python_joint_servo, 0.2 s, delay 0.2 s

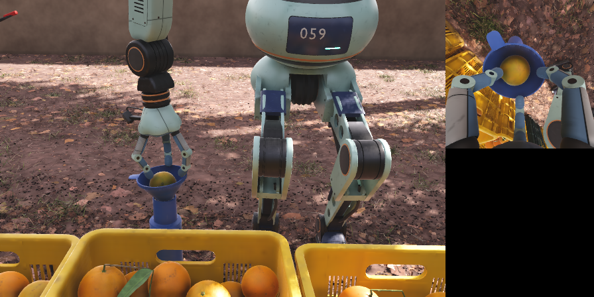R joints 54 77 96 73 14 110, 166 -343 325, -1 9 -100, -55 83 8, 65, tips 0 -41 146, 36 20 146, -35 20 146. Torso joints 78. Camera 993 -185 690, -93 -3 -36, -4 100 1
arm.servo_j([0.937, 1.344, 1.673, 1.275, 0.239, 1.918])
arm.gripper.move(0.065)
arm.move_thumb(0.000, -0.041, 0.146)
arm.move_index(0.036, 0.020, 0.146)
arm.move_middle(-0.035, 0.020, 0.146)
torso.move(0.078)

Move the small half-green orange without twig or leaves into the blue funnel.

arm.servo_j([0.958, 1.242, 1.762, 1.211, 0.246, 1.962])
arm.gripper.move(0.066)
arm.move_middle(-0.036, 0.020, 0.146)
